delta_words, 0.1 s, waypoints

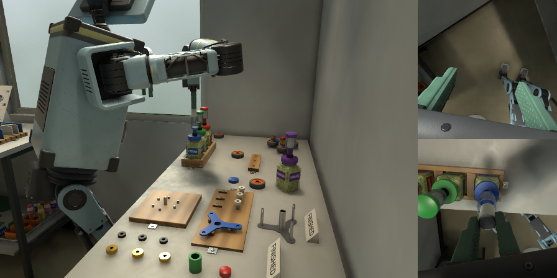R -63 232 1282, 0 100 0, 7 0 -100, 22. L -333 239 1670, 1 100 0, 57 -1 -82, 80. Base. Camera 494, 0 28 96, 100 0 0

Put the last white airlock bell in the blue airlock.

R right 2 down 12 tipleft 1 close 5 L right 0 tipaway 0 B500500500
